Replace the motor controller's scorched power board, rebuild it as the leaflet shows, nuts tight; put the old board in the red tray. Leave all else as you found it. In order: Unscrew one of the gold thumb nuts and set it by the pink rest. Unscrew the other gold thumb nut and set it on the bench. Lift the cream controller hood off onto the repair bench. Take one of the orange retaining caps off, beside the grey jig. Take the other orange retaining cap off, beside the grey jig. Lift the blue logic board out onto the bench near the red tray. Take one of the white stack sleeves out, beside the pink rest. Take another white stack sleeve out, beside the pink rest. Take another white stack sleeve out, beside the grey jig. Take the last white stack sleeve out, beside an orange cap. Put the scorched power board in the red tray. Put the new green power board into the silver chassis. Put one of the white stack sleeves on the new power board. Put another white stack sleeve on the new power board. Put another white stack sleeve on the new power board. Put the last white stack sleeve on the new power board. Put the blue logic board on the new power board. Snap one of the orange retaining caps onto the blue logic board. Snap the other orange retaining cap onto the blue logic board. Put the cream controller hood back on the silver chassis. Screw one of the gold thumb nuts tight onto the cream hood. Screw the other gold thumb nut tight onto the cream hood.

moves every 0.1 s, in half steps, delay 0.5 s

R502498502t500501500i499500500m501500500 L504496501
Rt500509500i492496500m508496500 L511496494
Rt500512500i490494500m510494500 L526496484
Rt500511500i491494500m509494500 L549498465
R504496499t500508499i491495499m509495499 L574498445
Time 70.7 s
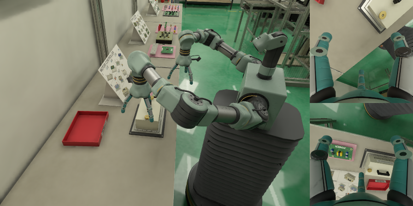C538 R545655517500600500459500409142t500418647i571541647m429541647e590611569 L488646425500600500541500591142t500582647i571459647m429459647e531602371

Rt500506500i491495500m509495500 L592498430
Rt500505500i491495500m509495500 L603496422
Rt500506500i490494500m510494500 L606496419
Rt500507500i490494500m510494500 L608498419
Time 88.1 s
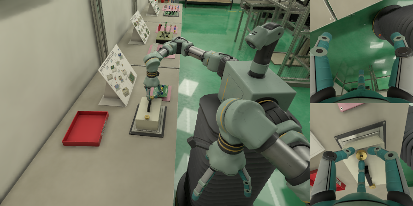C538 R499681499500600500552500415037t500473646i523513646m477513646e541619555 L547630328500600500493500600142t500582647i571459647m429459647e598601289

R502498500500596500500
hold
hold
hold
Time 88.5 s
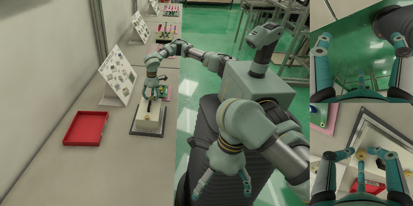C538 R499681499500600500473500404037t500473646i523513646m476513646e541623555 L547630328500600500493500600142t500582647i571459647m429459647e598601289

R502498502
R502498502500500500500
Rt500508500i497498500m507497500
Rt500510500m509495500
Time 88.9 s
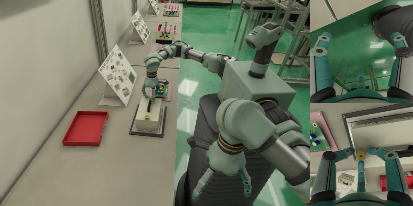C538 R499681499500600500429500430037t500473646i523513646m476513646e541626555 L547630328500600500493500600142t500582647i571459647m429459647e598601289

Rt500505500i497498500m504498500
Rt500501500i496498500m504498500
Rt500499500m499500500
Ri496498500
Rt500504498i497498498m505497498
Rt500510496i490494495m512493494
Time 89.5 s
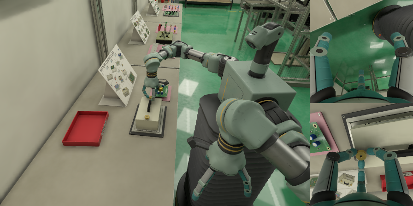C538 R499681499500600500429500430027t500480647i520511646m482510646e541626555 L547630328500600500493500600142t500582647i571459647m429459647e598601289

Rt500512495i488493493m514492493
Rt500513494i486492492m516491491
R502496502500476500500t500515493i483491490m518490490
R502496500500432500500t500516492i482490489m520489488
R502496500500392500500i482489489m520488488
R502496500498368500500t500516492i481488489m521488488
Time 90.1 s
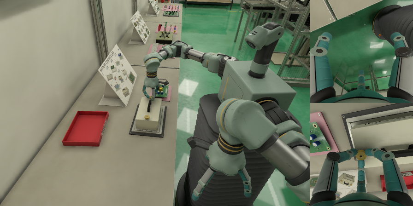C538 R499681499500600500429500430022t500481646i516509645m484509646e541626555 L547630328500600500493500600142t500582647i571459647m429459647e598601289

R502496500498360500500i481488488m521488487
R502496500500358500500t500519490i479487486m524487485
R502496500500358502500t500521488i476486483m526486482
R502496500500360502500t500522488i475485483m527485482e497474496
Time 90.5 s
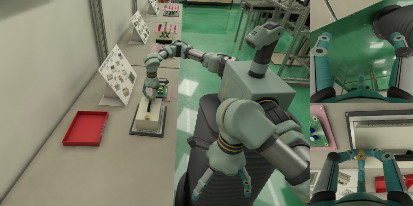C538 R499681499500600500445500417020t500482646i515509645m484509646e541625555 L547630328500600500493500600142t500582647i571459647m429459647e598601289

R502496500500360500500
R502496500500360500500
R502496500500358500500
R502496500500358500500
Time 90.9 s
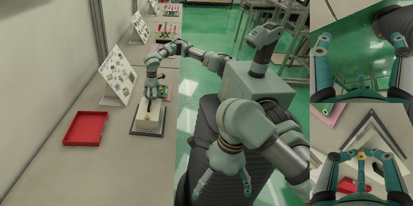C538 R499681499500600500522500402020t500482646i516509645m484509646e541622555 L547630328500600500493500600142t500582647i571459647m429459647e598601289

R502496500500358500500
R502496500500358500500
R502496500500358500500
R502496500500358500500
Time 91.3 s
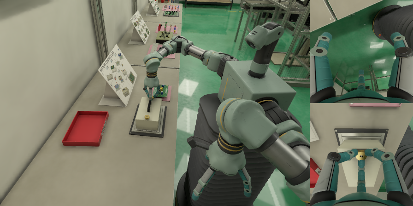C538 R499681499500600500586500449020t500482646i516509645m485509645e541618555 L547630328500600500493500600142t500582647i571459647m429459647e598600289

R502496500500360500500e497478494
R502496500500360500500
R502496500500360500500
R502496500498358500500
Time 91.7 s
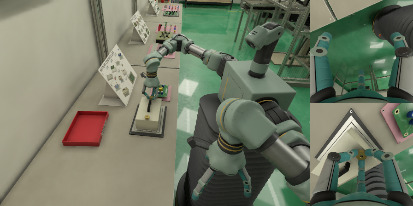C538 R499681499500600500596500529020t500482646i516509645m485509645e541615555 L547630328500600500493500600142t500582647i571459647m429459647e598601289

R502496502498358500500
R502496502498358500500
R502496500500360502500e497478492
R502498500500360502500
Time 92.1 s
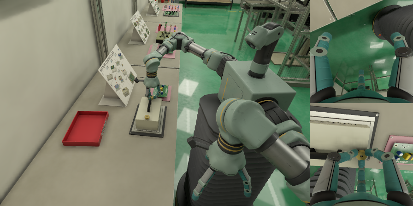C538 R499681499500600500545500590020t500482646i516509645m485509646e541611554 L547630328500600500493500600142t500582647i571459647m429459647e598601289

R502498500500358502500
R502498500500358500500
R502498500500382500500
R502496500500428500500
